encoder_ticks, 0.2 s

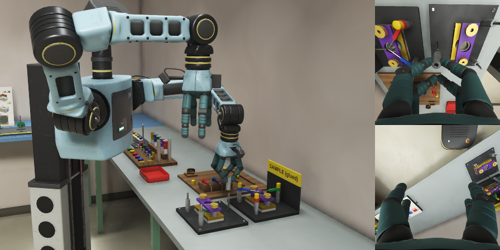R joints -10 132 31 109 -45 90 125, 390 -272 381, 0 0 -100, 0 100 0, 112, tips 19 -66 131, 19 66 131, -19 66 131, -19 -66 131. L joints 97 32 -106 102 -85 83 -79, 438 110 130, -6 9 -99, -85 -53 1, 10, tips 19 11 131, 19 -15 131, -19 -6 128, -19 6 128. Torso joints 664. Base. Camera 509 -1156 566, -16 97 -20, 99 16 1
1939,3551,2406,3292,1532,3076,3472,112,19,-66,131,19,66,131,-19,66,131,-19,-66,131,3153,2413,847,3212,1079,2994,1147,10,19,11,131,19,-15,131,-19,-6,128,-19,6,128,664,0,0,2048

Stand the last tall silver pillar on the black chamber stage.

1939,3551,2406,3292,1533,3076,3472,112,19,-66,131,19,66,131,-19,66,131,-19,-66,131,3150,2400,851,3198,1077,2990,1147,0,19,1,126,19,3,124,-19,3,124,-19,-2,124,664,0,0,2048
